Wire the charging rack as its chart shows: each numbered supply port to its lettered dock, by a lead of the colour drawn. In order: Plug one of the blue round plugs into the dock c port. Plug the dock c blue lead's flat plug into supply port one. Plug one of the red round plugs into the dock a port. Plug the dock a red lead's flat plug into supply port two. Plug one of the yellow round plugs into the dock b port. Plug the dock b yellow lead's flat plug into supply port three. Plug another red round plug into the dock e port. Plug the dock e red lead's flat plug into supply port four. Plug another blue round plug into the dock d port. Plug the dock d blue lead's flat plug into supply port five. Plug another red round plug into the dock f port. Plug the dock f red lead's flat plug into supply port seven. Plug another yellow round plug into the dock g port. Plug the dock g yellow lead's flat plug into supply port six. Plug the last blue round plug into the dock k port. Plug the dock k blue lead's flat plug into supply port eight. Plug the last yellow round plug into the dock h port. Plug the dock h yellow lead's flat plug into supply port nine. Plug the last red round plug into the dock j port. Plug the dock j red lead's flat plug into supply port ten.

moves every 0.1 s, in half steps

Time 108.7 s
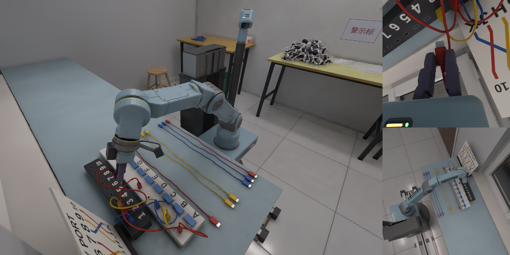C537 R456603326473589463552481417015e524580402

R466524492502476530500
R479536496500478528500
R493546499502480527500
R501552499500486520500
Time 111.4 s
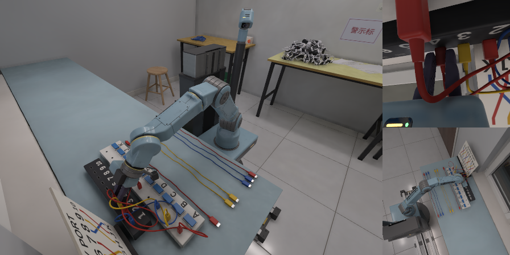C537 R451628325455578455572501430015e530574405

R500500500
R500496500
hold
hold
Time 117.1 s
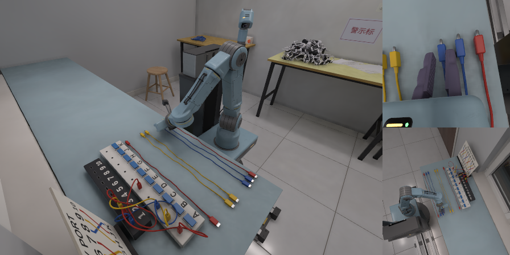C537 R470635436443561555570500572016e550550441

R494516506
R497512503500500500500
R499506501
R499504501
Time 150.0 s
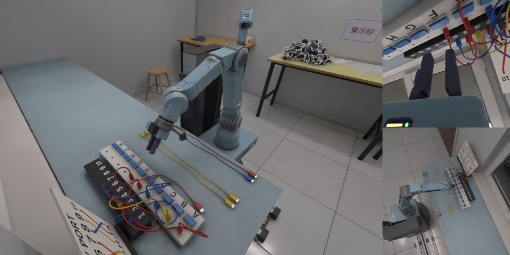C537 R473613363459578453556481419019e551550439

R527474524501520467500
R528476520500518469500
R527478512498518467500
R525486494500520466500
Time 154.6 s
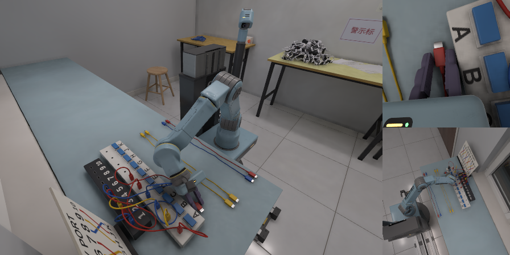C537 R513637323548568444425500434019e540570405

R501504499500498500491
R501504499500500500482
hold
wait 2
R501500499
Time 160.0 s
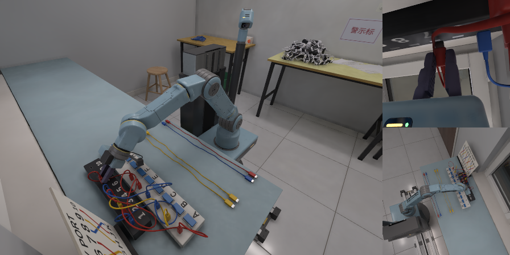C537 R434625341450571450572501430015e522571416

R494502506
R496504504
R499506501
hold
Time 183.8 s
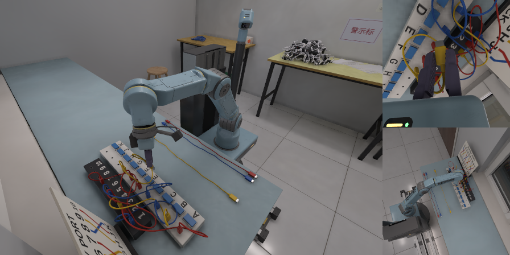C537 R475603339504595469518469407015e531569411

R429500495499480530500
R429500495499480530500
R431500494497480531500
R429500495497478531500
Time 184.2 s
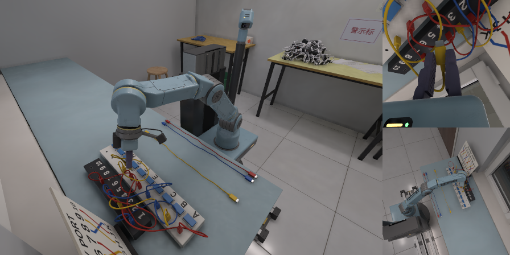C537 R459603338487594467539474412015e525574409

R429500495499478530500
R431500494499480530500
R433500494499480530500
R443508495499480530500
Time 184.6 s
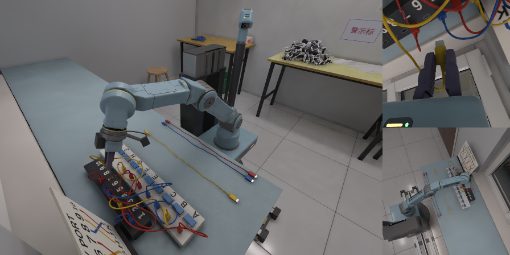C537 R444604337472589464558485420015e518580407

R456524496499480530500
R475536497497482528500
R490548499497484525500
R501552499499488521500
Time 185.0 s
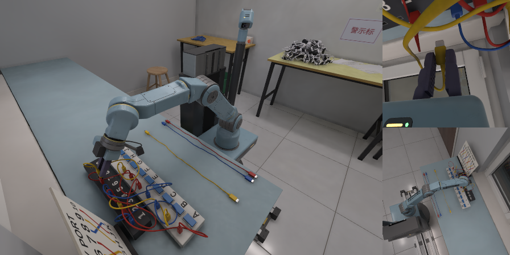C537 R439612336460582458570498429015e520576410

R504550499500492511500
R503542500499496504500
R499530501
R500516500
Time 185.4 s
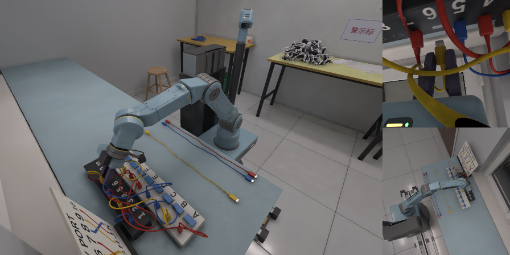C537 R439620336458580457572500431015e522574411

hold
hold
hold
hold
R500508500501500501500
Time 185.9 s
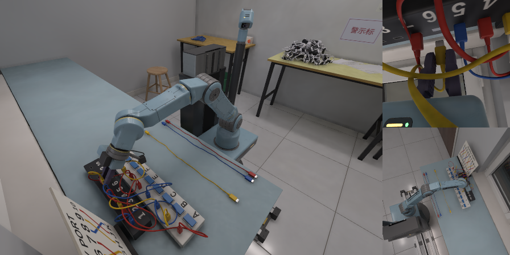C537 R439621336458580457572500431015e522574411

R499514501
R497518500
R499518501499502501500
R500518500
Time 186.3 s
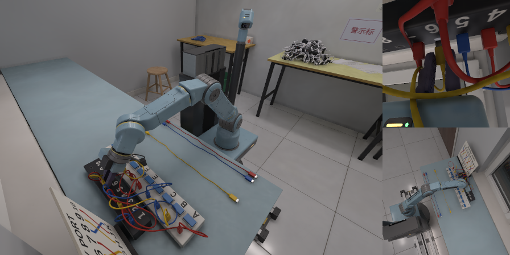C537 R439625336457579457571501430015e522574410

R500514500
R500518500
R500524500
R499528499
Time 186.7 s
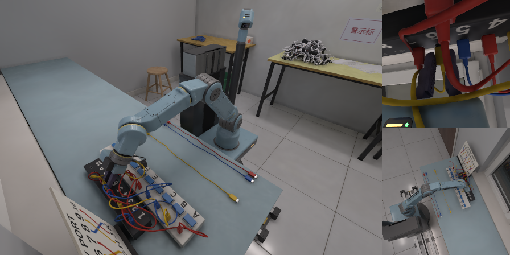C537 R439626336456578456571501430015e522574411

R499530499
hold
hold
R500510500
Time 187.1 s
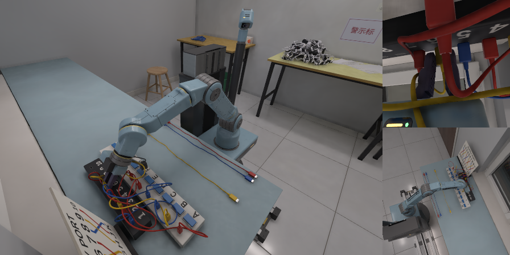C537 R439627336456578456571501430015e522574410

R500498500
R500496500
hold
hold
R500496500500500500510
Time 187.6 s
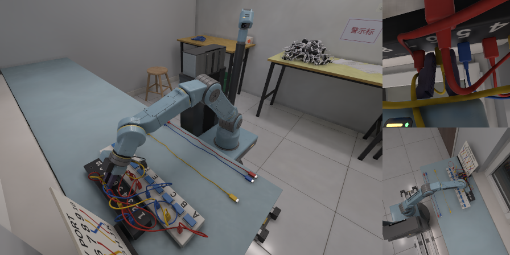C537 R439627336457580457571501430015e522574410

R500496500500500500504
hold
hold
hold
R500502500
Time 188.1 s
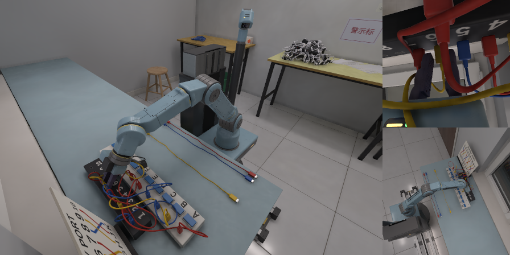C537 R439627336457580457571501430019e522574410

R504498501
R510488507
R516472515
R523456525
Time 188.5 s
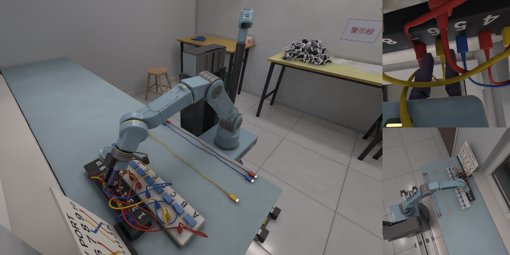C537 R442623338457579457571501430019e524572412

R527438527
R524422524
R516424515
R507438507
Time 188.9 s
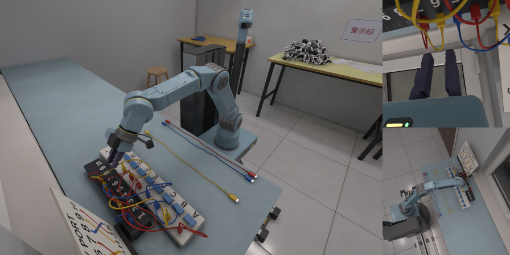C537 R446607343457579457571501430019e530566417

R501462501
R500484500
hold
hold
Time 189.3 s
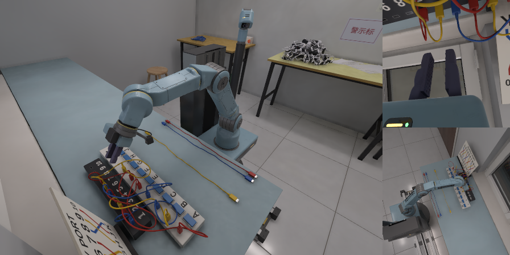C537 R446604343457580457571501430019e530565418

R504500513506496500500
R512502525514490500500
R519500541521484501500
R522502552527480501500
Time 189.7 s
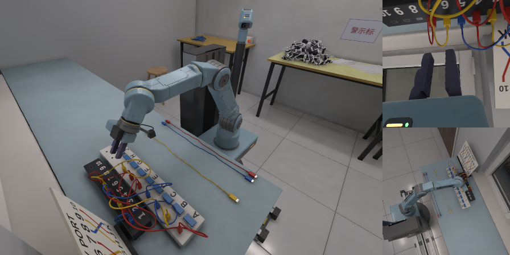C537 R449604350460584463577509437019e531563420

R523502559531478500500
R525504558531478500500
R526502556531480500500
R526500559531480500500
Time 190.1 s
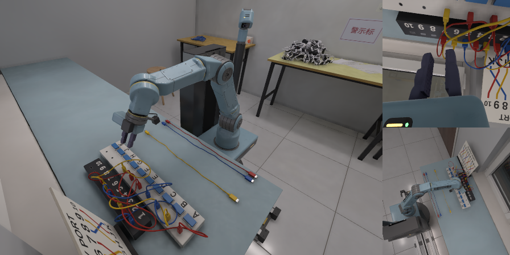C537 R455604362465591478586522454019e535560425

R525502558531478500500
R523502559531478500500
R523500559531478500500e514484525
R523500559531478500500e516486527
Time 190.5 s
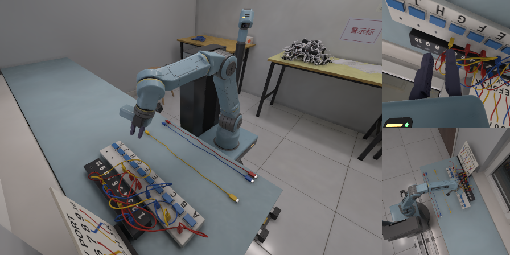C537 R460604376467594494592530476019e539556430

R523506556530480501500
R523512556531480500500
R523516556531478500500
R522520555531478500500
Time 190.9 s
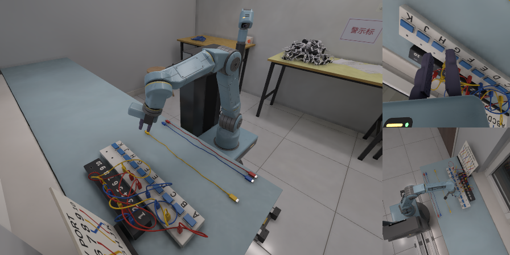C537 R465607388467594510594534498019e543553435

R522522555531480500500
R522520555530480501500
R522520555530478501500
R520520554531478500500
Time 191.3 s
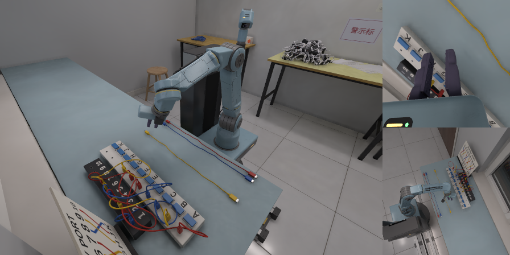C537 R470612400463589525592532521019e548551439

R520520554531478500500
R520520554531480500500
R520520554530480501500
R522520552530478501500
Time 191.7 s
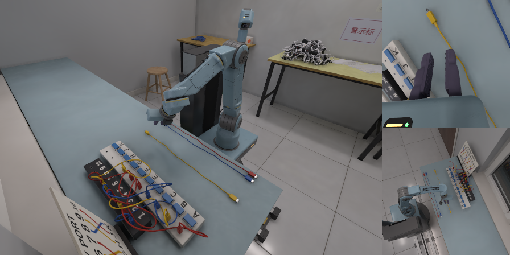C537 R474617412458582539587525543019e552549444

R522518555531478500500
R519520552530480498500
R519520552530480501500
R520518551530478501500
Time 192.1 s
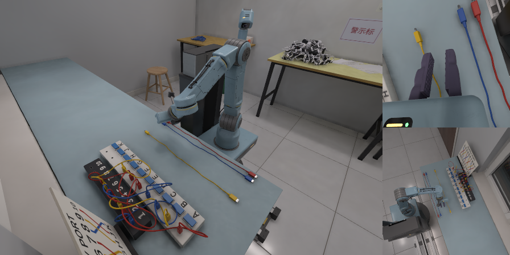C537 R479621424450571549579513560019e556548448

R520520551528478500500
R518522551528482500500
R508530541520486500500
R499536530511492500500
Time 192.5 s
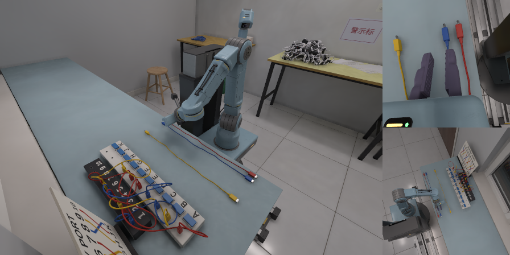C537 R481627434444562554570501571019e558547452

R496534518506498500500
R494526509
R496514504
hold
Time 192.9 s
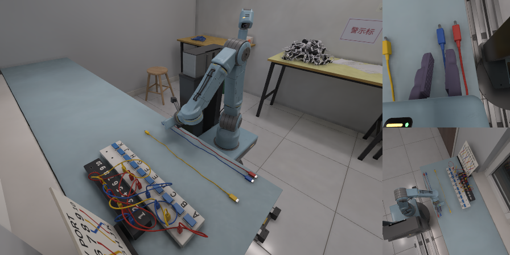C537 R480631436443561555570500572019e556548449

hold
hold
R487504510500498500497
R476510521
R472516526
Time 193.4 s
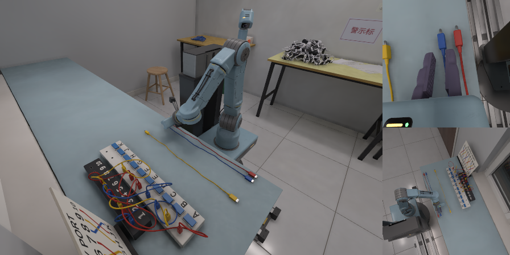C537 R478632438443561555569500572016e555548449

R475518523
R483518517
R490518510
R494516506
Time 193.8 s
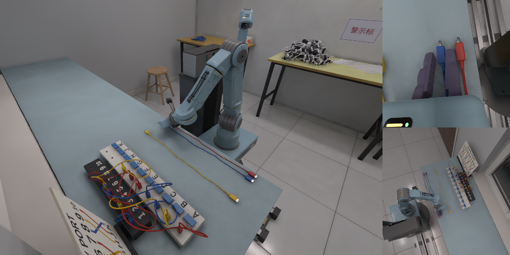C537 R474636442443561555569500572016e552549446

R496514504
hold
hold
R500504500499500499492
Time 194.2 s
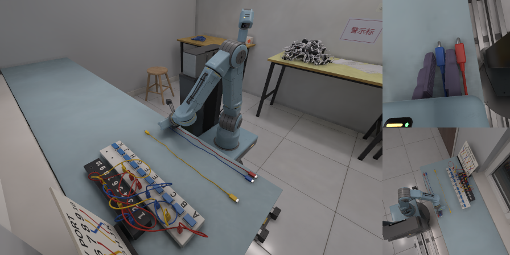C537 R473638442443561555569500572016e551549445

R499504501499500499492
R499504501500500500492
R499504501501500499494
R499504501501500499494
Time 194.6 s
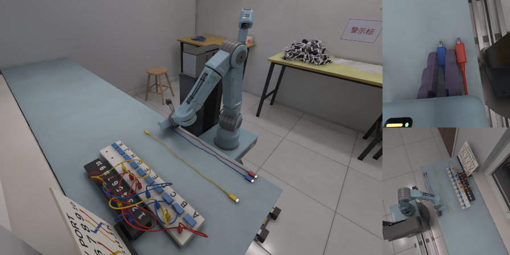C537 R473638442443561555569500572011e551549445

R497498503499500499494
R494490506
R480476512497500497500
R466468517493500493500
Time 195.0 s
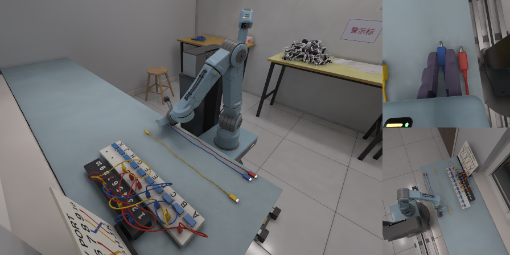C537 R470634444444564554569500572011e552549447

R445468527486500486500
R428470530481500482500
R421470529479502479500
R425470522477504480500
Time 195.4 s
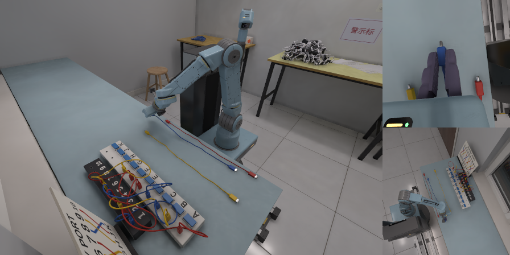C537 R455627450455578544570500571011e547549449

R442472505474510486500e459508502
R460474483473516493500
R471476466473520496500
R480478452473524499500
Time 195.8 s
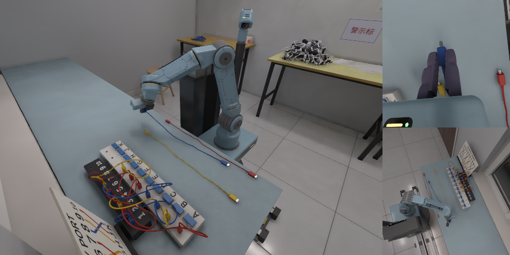C537 R446622446465588532579510560011e540551448

R483476452475526500500
R484476453475526500500
R483476455473526499500
R481476454473526499500
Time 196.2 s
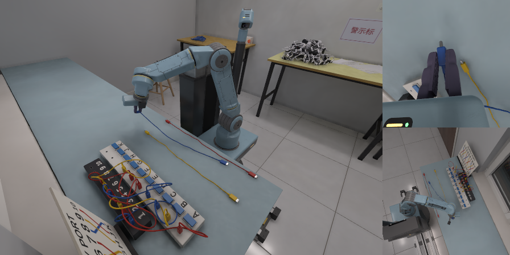C537 R442616435470593520589520540011e535553446

R481476454475526500500
R483476452473524502500
R481476451472524500500
R481476451473526499500
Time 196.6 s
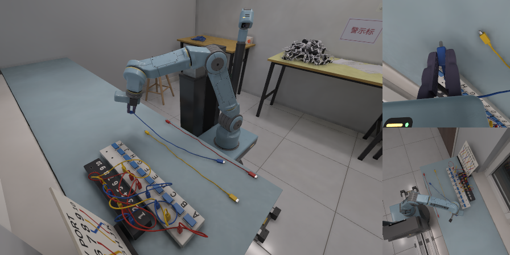C537 R438611424473596506595526517011e531555443

R481478451473526499500
R481474454472526500500
R481476454475526500500
R483478452475526500500
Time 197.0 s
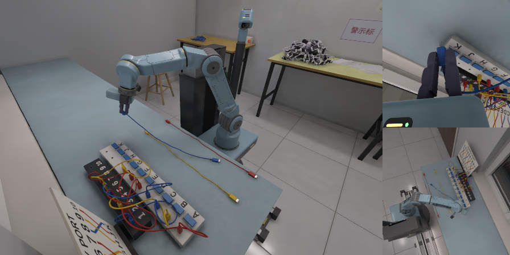C537 R434605414473596492596527493011e527557441

R485482449473524499500
R487488448472524500500
R490494445472526500500
R494498446475526500500
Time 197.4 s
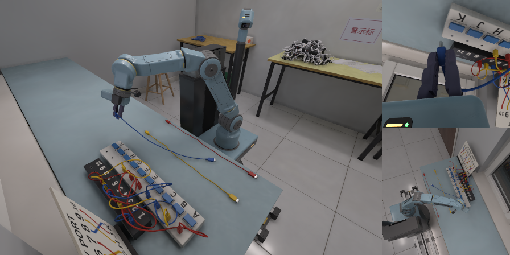C537 R432603402470593478592522469011e524559438

R494502446475526500500
R492506448475524500500
R488516458475524500500
R484526465473526499500
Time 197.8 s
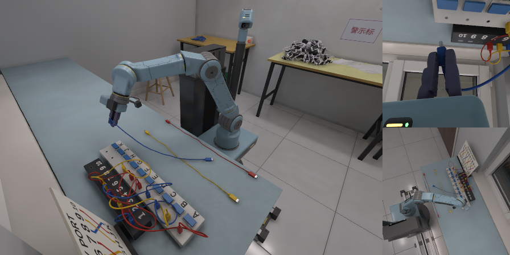C537 R430606392465588467584514448011e524560435

R480532475472526500500
R479538476475524500500
R477542478477522500500
R477544478483518500500
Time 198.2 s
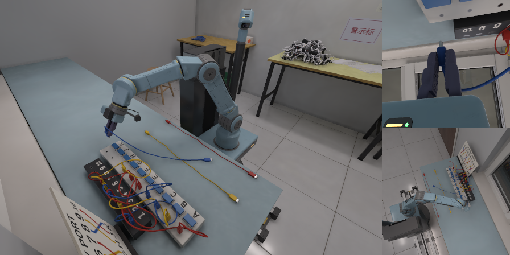C537 R425614386459581458574503433011e522562434

R479542479489510500500
R480544478496504501500
R483536483499502501500
R490522487
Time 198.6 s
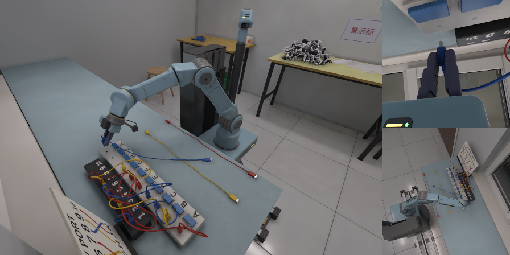C537 R421623382457579457571501430011e518565431

hold
R499502499
R500500500
hold
R500502500
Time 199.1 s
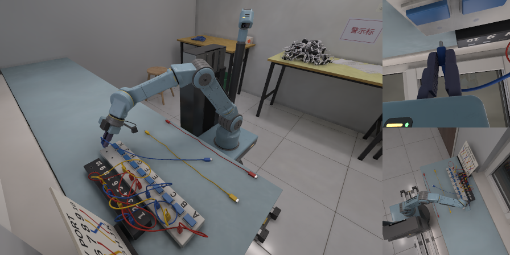C537 R420623382457579457572501430011e517566430

R501510499499500501500
R503518500
R501520501497500500500
R500518500
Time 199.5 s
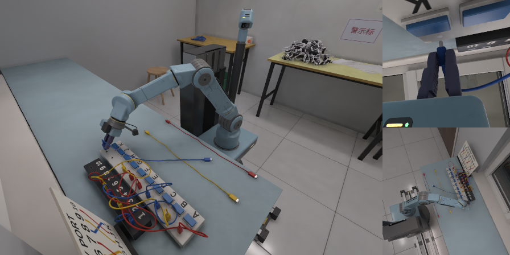C537 R420626382456578455572500430011e517566431

R500520500
R500520500
R500522500
R500524500
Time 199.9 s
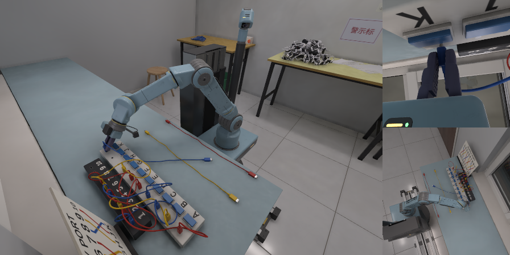C537 R420629382455577455571500430011e516566431

R500524500
hold
hold
R500506500
R500498500
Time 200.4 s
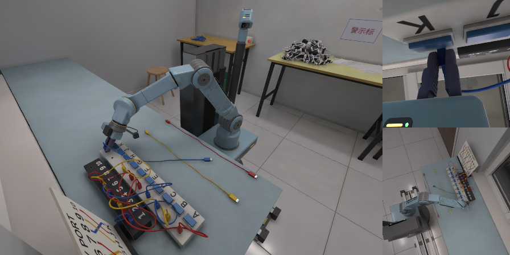C537 R420630382456578455572500430011e516567431

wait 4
R501496501
hold
hold
R501496501500500500510
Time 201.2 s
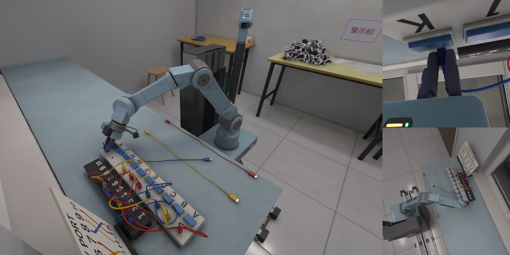C537 R420630382457578455572500430011e516567431

R501496501500500500508
hold
hold
hold
hold
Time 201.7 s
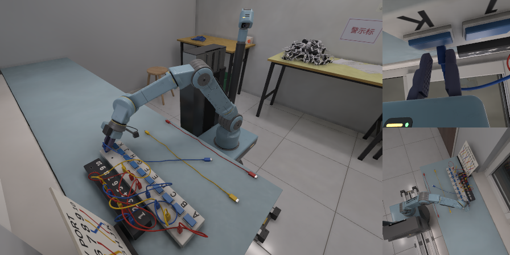C537 R420630382457578455572500430021e516566431

R501498501
R507488507
R517470517
R527452527
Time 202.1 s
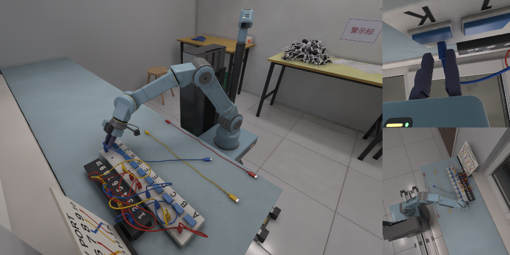C537 R422628383456578455571500430019e518564432

R534442534501500496500
R537438536506504489500
R537442536511508480500
R537446534514510472500
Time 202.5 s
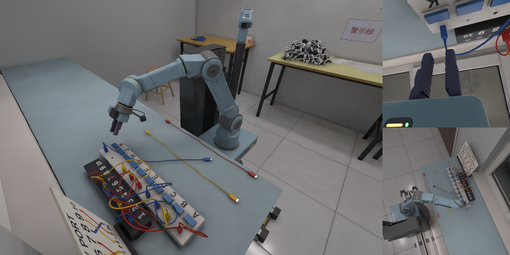C537 R430614391462583460569497428019e526559436

R541456526515512467500
R551472511515512467500
R562486497515512467500
R571496485515512467500
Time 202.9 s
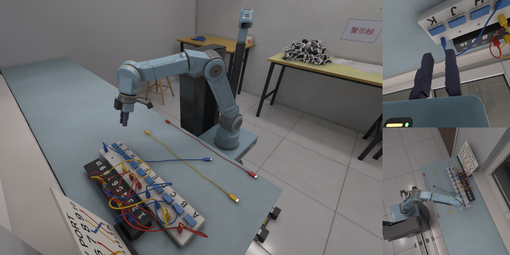C537 R441607395480594472561490421019e529558435

R573502479517512466500
R575504478517514466500
R572508478515514467500
R573512479515512464500
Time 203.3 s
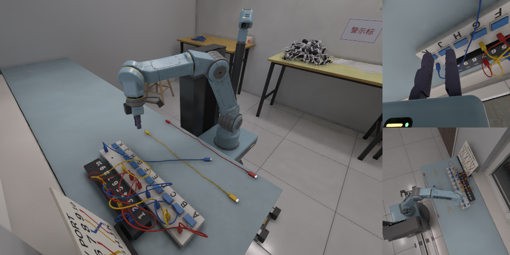C537 R458607390501599484549485414019e531558431

R572520478515512464500
R573524477515512464500
R572526478517512466500
R570524479517512466500
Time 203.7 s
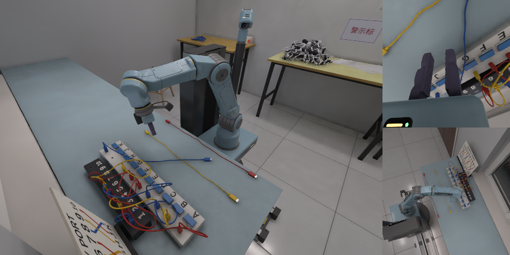C537 R473612386525597494537485408019e532560427

R573524479515512464500
R573524479514512466500
R572524478515512467500
R572522478517512466500
